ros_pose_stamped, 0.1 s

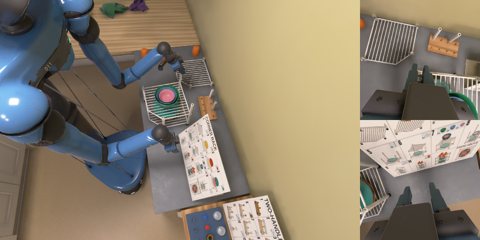R 491 -106 1019, 33 6 -94, 18 -98 0, 44. L 501 376 1067, 51 14 -85, 26 -97 0, 14. Base. Camera 465 -427 1997, 4 44 -90, 100 6 7
right_pose: {position: {x: 0.4915, y: -0.1061, z: 1.0195}, orientation: {x: -0.981, y: -0.091, z: -0.171, w: 0.015}}
right_gripper: {position: 0.0437}
left_pose: {position: {x: 0.5008, y: 0.3756, z: 1.0673}, orientation: {x: -0.954, y: -0.125, z: -0.271, w: 0.035}}
left_gripper: {position: 0.0142}
base: {forward: 0.0000, left: 0.0000, turn_left: 0.000}

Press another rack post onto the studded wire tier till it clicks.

left_pose: {position: {x: 0.5008, y: 0.3755, z: 1.0563}, orientation: {x: -0.954, y: -0.126, z: -0.270, w: 0.036}}
left_gripper: {position: 0.0001}
base: {forward: 0.0000, left: 0.0001, turn_left: 0.000}
